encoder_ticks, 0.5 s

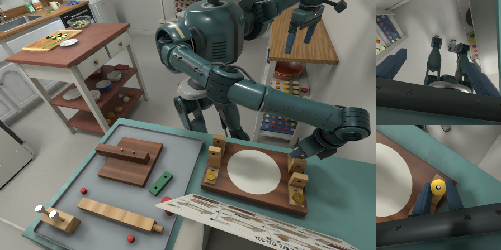R joints 93 9 -109 44 -60 94 43, 544 -97 83, -35 7 -93, 17 98 1, 26. L joints 124 49 -91 124 -57 97 -103, 313 163 287, 0 0 -100, 0 -100 0, 110. Torso joints 415. Base. Camera 663 -563 613, -61 36 -70, 59 80 -10
3102,2149,812,2550,1361,3122,2532,26,3465,2601,1012,3458,1399,3157,881,110,415,0,0,2048

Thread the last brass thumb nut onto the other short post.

3096,2148,812,2545,1358,3119,2528,0,3464,2600,1012,3457,1399,3157,880,110,415,0,0,2048
